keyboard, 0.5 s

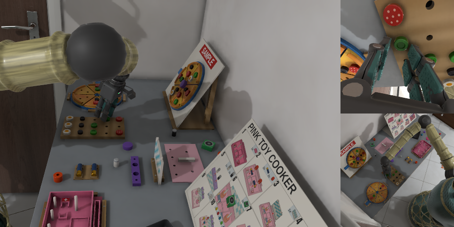R -184 642 1067, -28 95 11, -37 0 -93, 33. Camera 683, 6 50 86, 99 -11 0

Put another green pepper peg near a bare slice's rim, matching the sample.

> f3
